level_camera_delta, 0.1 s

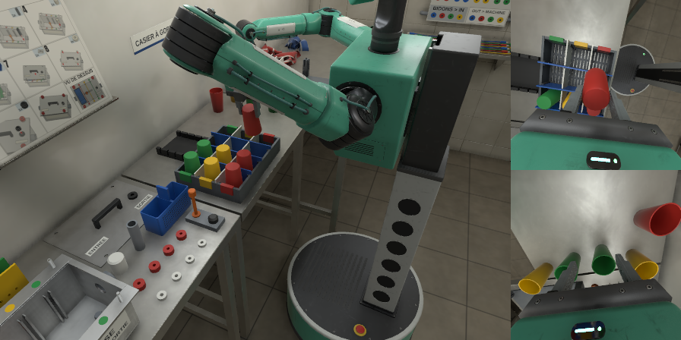R -47 620 1415, 2 100 1, -90 1 43, 74. L -40 556 1025, 11 97 21, 90 -1 -43, 49. Base. Camera 1618, -2 61 79, 100 4 0

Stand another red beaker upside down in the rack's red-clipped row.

R499509521515500493500 L506505492483501507492 B500500500
